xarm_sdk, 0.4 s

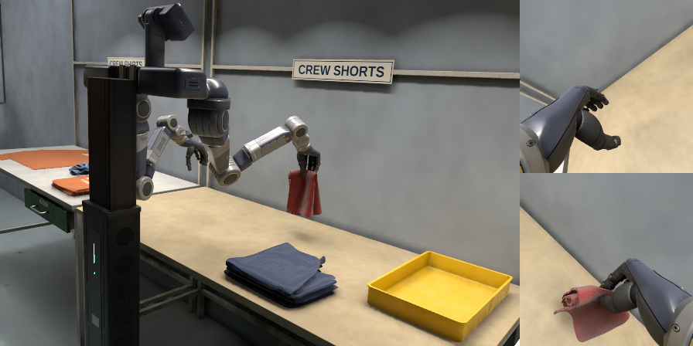R 621 -177 267, 12 2 -99, 97 21 12, 3, tips 12 33 125, 22 50 126, 6 52 127, -13 49 123, -28 49 109. L 431 268 242, 17 -1 -98, -98 0 -17, 68, tips 15 -5 125, 21 -88 125, 4 -88 125, -13 -88 121, -28 -88 109. Base. Camera -768 -1218 612, 72 67 -20, 69 -72 6
right.set_servo_cartesian([620.6, -176.8, 267.1, 173.0, 0.5, 102.2])
right.set_gripper_position(27)
right.move_thumb(12.2, 32.8, 124.7)
right.move_index(21.9, 49.8, 125.5)
right.move_middle(6.3, 51.8, 127.2)
right.move_ring(-12.7, 49.0, 122.8)
right.move_little(-27.9, 49.2, 109.4)
left.set_servo_cartesian([431.3, 267.6, 242.3, -170.0, -0.3, -90.2])
left.set_gripper_position(600)
left.move_thumb(15.0, -5.1, 124.6)
left.move_index(21.3, -87.8, 125.4)
left.move_middle(4.0, -88.0, 125.2)
left.move_ring(-12.5, -88.2, 121.4)
left.move_little(-27.6, -88.1, 109.0)
base.move(0.0, 0.0, 0.0)

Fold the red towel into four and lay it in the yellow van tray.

right.set_servo_cartesian([632.3, -209.6, 268.0, 172.2, 0.3, 91.5])
right.set_gripper_position(0)
right.move_thumb(19.7, 72.2, 106.4)
right.move_index(18.1, 27.8, 114.5)
right.move_middle(4.9, 37.2, 119.4)
right.move_ring(-12.2, 46.6, 121.7)
right.move_little(-27.7, 50.0, 109.4)
left.set_servo_cartesian([431.3, 267.4, 242.3, -170.1, -0.3, -90.2])
left.set_gripper_position(598)
left.move_thumb(15.0, -5.2, 124.7)
left.move_index(21.2, -87.9, 125.4)
left.move_middle(4.0, -88.2, 125.2)
left.move_ring(-12.5, -88.4, 121.4)
left.move_little(-27.5, -88.1, 109.0)
base.move(0.1, 0.0, 0.0)
